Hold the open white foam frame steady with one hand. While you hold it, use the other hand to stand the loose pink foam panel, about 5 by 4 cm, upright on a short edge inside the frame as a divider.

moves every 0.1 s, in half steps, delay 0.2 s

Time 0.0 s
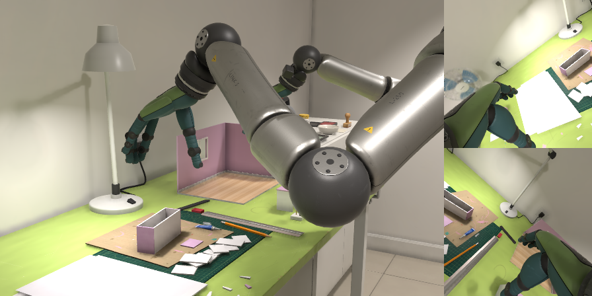C512 R533570621500600499409501541096t515488623i521606624m504606625r487607622l472604602e636548623 L480559487500600500591499458096t515512623i521394624m504394625r487393622l472396602e535549408

hold
Rm500498500
Ri498500500m500481499r500489501l500498501
Ri496500500m500456485r500458494l502476507
Ri495500500m502445462r502437467l506446496
Rm502459456r503450448l507439468
Ri498500500m502483469r502477457l505462455
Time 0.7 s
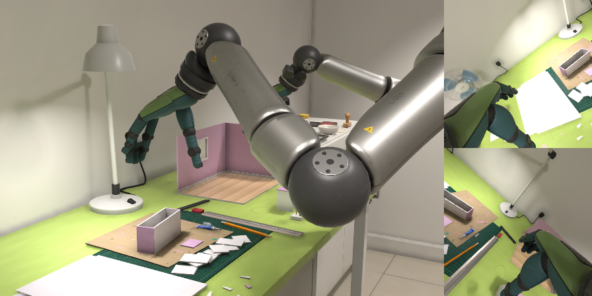C512 R533570621500600499409501541086t515488623i518605624m504572617r487577620l473589608e636548623 L480559487500600500591499458096t515512623i521394624m504394625r487393622l472396602e535549408

Rl501489465
Rm500499494l500500486
Rm500500496r500500498l500501494
Rm500500497r500500498 Lm500502500
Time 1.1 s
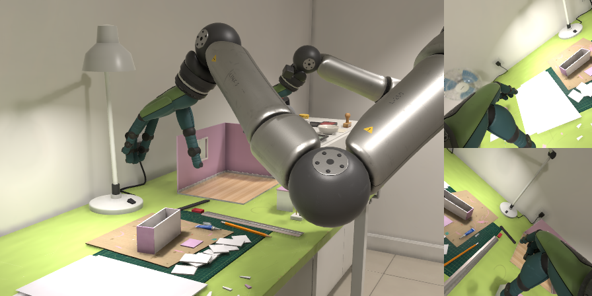C512 R533570621500600499409501541072t515488623i516605624m506544578r490539571l478538564e636548623 L480559487500600500591499458096t515512623i521394624m504394625r487393622l472396602e535549408

Rr500500498 Li498500500m500519499r500511501l500502501
Rr500500498 Li496500500m500544485r500542494l502524507
Li495500500m502555462r502563467l506554496
Rr500500498 Lm502541456r503551448l507561468
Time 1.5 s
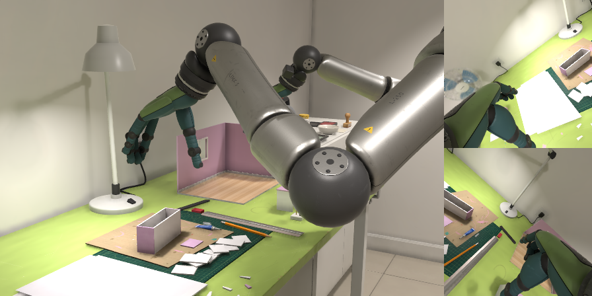C512 R533570621500600499409501541072t515488623i515605624m506544575r490539568l478539560e636548623 L480559487500600500591499458096t515512623i520394624m504406625r487401622l472398603e535549408

Rr500501499 Li498500500m502517469r502523457l505538455
Rr500501499 Ll501511465
Lm500501494l500500486
Li500501500m500500496r500499495l500499494
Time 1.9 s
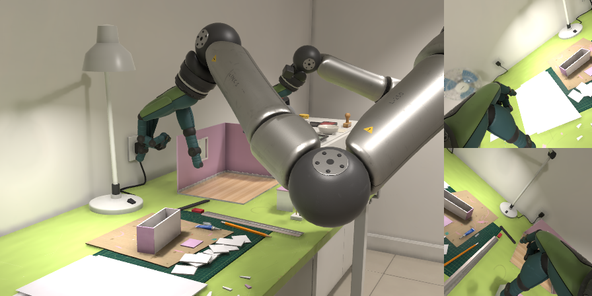C512 R533570621500600499409501541072t515488623i515605624m506544575r490540567l478539560e636548623 L480559487500600500591499458071t515512623i516395624m506456579r490461572l479462570e535549408

R494502494t500506501i500495501 L498504507503504501500t500494501i500506501
R484506482t500511501i500489501 L497510516503510503500t500489501i500511501
R473512469t500512501i500488501 L493516523506516506500t500488501i500514501
R463518455t500513500i500487500 L491520530509522510500t500487500i500514500
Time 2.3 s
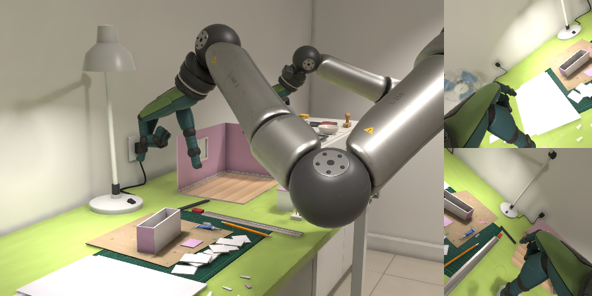C512 R532571620500600499409500541067t515491624i515602625m506544575r490540566l478539560e635549622 L479559488500600501590501456066t515509624i516399625m506456575r490460567l478461560e535549408

R453524446500502500500t500513500i500487500 L491522532512528511500t500487500i500513500
R447528439498502501500t500513500i500487500 L491524532514530512500t500487500i500513500
R444532438t500513500i500487500 L491522530516532512500t500487500i500513500
R444536438499502503500t500511500i500490500 L490522528517534513500t500489500i500512500
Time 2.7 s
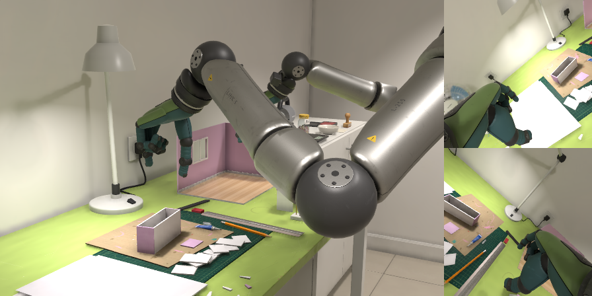C512 R523575610500600499409501542041t515508624i516584625m506544575r490540566l478539560e627551618 L477564495494599508580510441041t515492624i516417625m506456575r490460566l478461560e537553409

R447538439499502503500t500508500i500495500 L492522528515534514500t500491500i500511500
R449542441t500501500i500497500 L492520526515534514500t500491500i500504500
R448546443499502503500t500502500e457510457 L492518526514534512500t500492500i499504500
R448550443t501508498i501489498m500500499r500500499l501500499 L492520526514532512500t500496499i500507499m500500499r500500499l501500499
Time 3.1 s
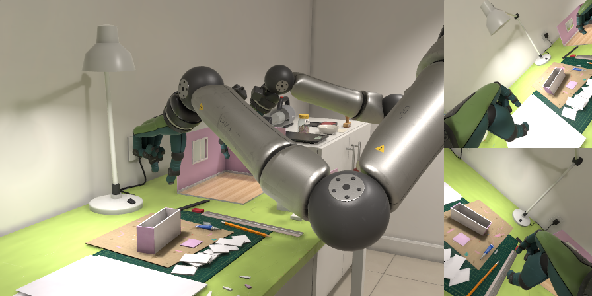C512 R511583597499600497410501543024t515520624i516574625m506544575r490540566l478539560e616554609 L475568502488597522562525425020t515479624i516432625m506456575r490460566l478461560e541556407

R453552446499502503500t500502500i499499500m500500499 L492520528517532513500t501483495i502521494m500500497r500500497l501500497
R456558447498502501500t500509498i500491498m500500499r500500499 L492520526517534513500t500499500i500501500m500501500r501500500l501500500
R457562453498502501500t499497501i499505501m500500501r500500501 L492520526514534512500t501488497i502509497m500500499r500500499l500500499
R458566455499502503500m500500501 L490522528514534512500t499506502i498489503m500500502r500500502l500500501
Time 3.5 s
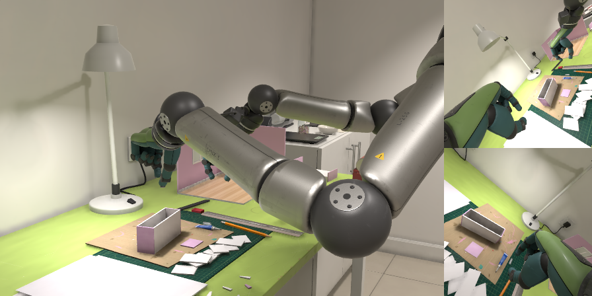C512 R499595583499600496410500544016t515525624i516568625m506544574r490540566l479539559e605558596 L473573509487591538536540416000t516465622i517446622m506456573r490460565l479461558e542560410

R463570457499502503500 L491524530515534514500m500500501
R467572462e472502452 L489524531515534514500m500500501r500500501l500500501
R473570469e472490465 L488526533513532513500
R477562476e473482475 L490524533510528511500i500499500
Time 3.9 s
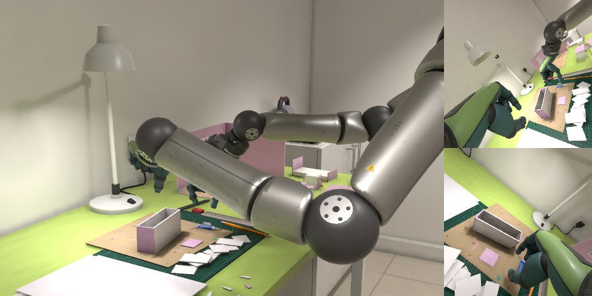C512 R492609575498600495411500545020t515522624i515572625m506544574r490540567l479539559e600559587 L472577515489586550513551415008t515470624i515437625m506457574r490460566l479461559e541565417

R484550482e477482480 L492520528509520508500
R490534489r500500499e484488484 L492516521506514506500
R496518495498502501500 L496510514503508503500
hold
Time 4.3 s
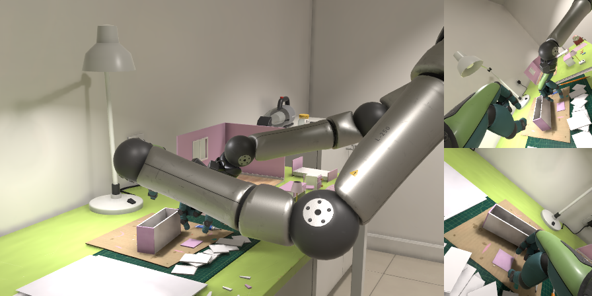C512 R487621570498600495411500545021t515522624i515572625m506544574r490540567l479539559e594556580 L470582522494581558494558419010t515471624i515435625m506456574r490460566l479461560e538568429

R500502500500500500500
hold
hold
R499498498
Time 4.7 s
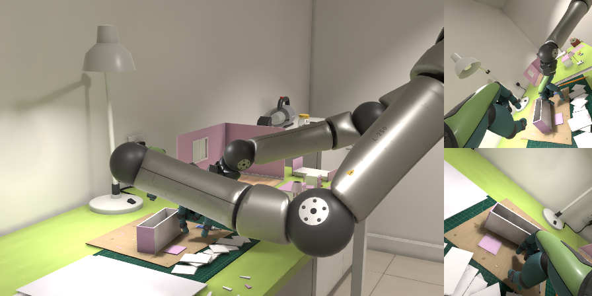C512 R487623569497600495411500546021t515522624i515572625m506544574r490540566l479539559e593556579 L469582523494580559491559419011t515471624i515435625m506456574r490460566l479461560e537569432

R503498489501498502500e500496506
R507496475503498501500e500492513
R513494462505494503500e499488517
R515492449508492504500e497484518
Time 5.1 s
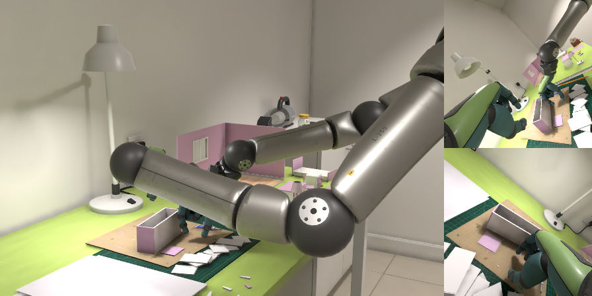C512 R487622568497600495411499545021t515522624i515572625m506544574r490540566l479539559e593556579 L469582523494581559491558419011t515471624i515435625m506456574r490460566l479461560e537569432

R519494448509492503500e495484512
R516494451507492502500e497492503
R511496463504494501500e499500498
R508496474503496501500e499502496
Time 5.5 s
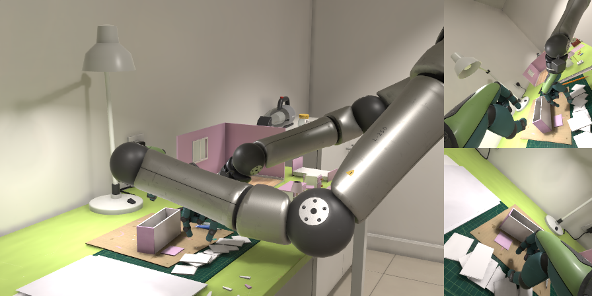C512 R491621558494600501409494540021t515522624i515572625m506544574r490540566l479539559e592553582 L469582523494581559491558419011t515471624i515435625m506456574r490460566l479461560e537569432

R504498486
hold
hold
hold
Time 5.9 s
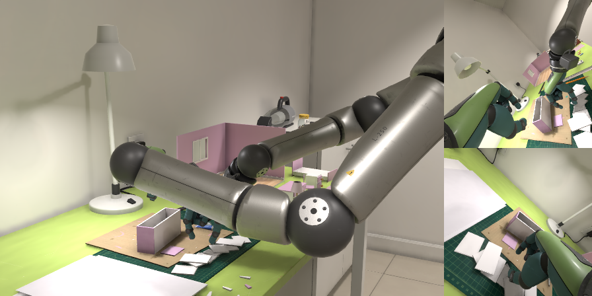C512 R492620553493600503408493538021t515522624i515572625m506544574r490540566l479539559e592553582 L469582523494581559491558419011t515471624i515435625m506456574r490460566l479461560e537569432

Rt505502500i500504500m500500501
Rt528514498i500516500m499502517r500500505l500500502
Rt548535486i503547490m498527544r498510535l500499514
Rt547553469i508560478m497579544r494552554l492520540
Rt521562457i509550473m499599514r493595530l481562537
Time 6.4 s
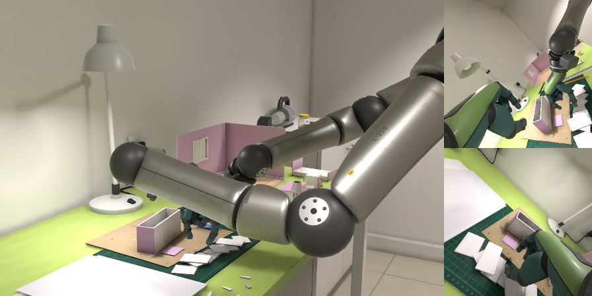C512 R492620553493600502408493538020t533529624i515583626m505544586r490539570l479539561e592553582 L469582523494581559491558419011t515471624i515435625m506456574r490460566l479461560e537569432

Rt494551462i508523483m500581481r495588500l480581509
Rt485529478l486559488
Rt490508495i502500501m501511490r500513491l497520490
Rt498496507i502494506m500478515r501493505l499503498
